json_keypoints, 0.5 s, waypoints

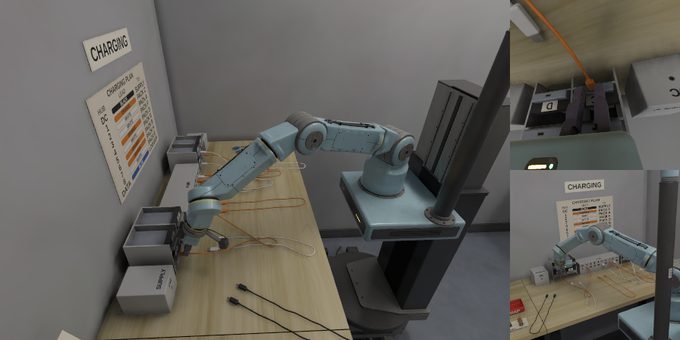R 752 290 61, 38 0 -93, -1 100 0, 15. Base. Camera 555 872 707, -1 -84 -54, -100 3 -2
{"arm": {"points": [706.6, 289.6, 172.3, 752.0, 272.6, 61.2, 751.6, 307.5, 61.2]}, "base": [0.0, 0.0, 0.000]}

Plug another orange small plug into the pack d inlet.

{"arm": {"points": [630.3, 107.0, 187.5, 676.5, 89.3, 76.5, 674.8, 128.0, 76.4]}, "base": [0.0, 0.2, 0.000]}
